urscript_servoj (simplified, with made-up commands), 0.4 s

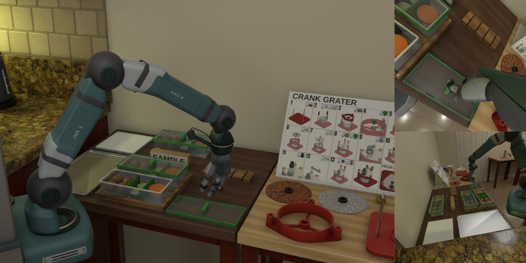R joints 9 23 101 56 -41, 501 -78 66, -51 -33 -80, 67 43 -60, 0, tips 53 60 109, 20 45 120, 5 40 64. Torso joints 487. Base. Camera -136 -1217 797, 43 82 -38, 89 -46 -1
servoj([0.1513, 0.4061, 1.7564, 0.9818, -0.7229])
rq_move(255)
set_thumb([0.053, 0.060, 0.109])
set_index([0.020, 0.045, 0.120])
set_middle([0.005, 0.040, 0.064])
set_torso([0.487])
set_base([0.000, 0.000, 0.0000])

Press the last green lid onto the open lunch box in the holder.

servoj([0.1495, 0.4437, 1.7788, 0.9201, -0.7299])
set_thumb([0.053, 0.057, 0.111])
set_middle([0.005, 0.041, 0.065])
